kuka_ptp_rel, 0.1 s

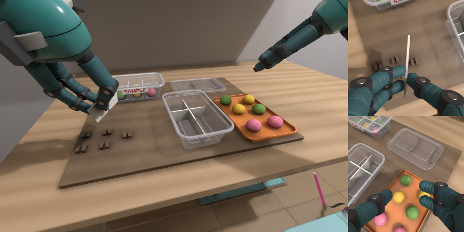R joints 18 65 2 126 70 -71 94, 452 -291 144, 52 36 -78, 57 -82 1, 37, tips 0 -27 146, 12 26 147, -12 26 147. L joints 81 47 -67 123 -118 86 -22, 422 51 111, 31 -13 -94, -39 -92 0, 0, tips 0 8 145, 12 -7 146, -12 -8 147. Torso joints 468. Base. Head -14 36. Camera 192 -22 232, 78 -20 -59, -25 -97 0

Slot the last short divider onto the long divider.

R: GRIP(36.8)
L: PTP_REL {A1 0.41, A2 -0.76, A3 -0.27, A4 -0.81, A5 0.37, A6 -1.16, A7 -3.50}
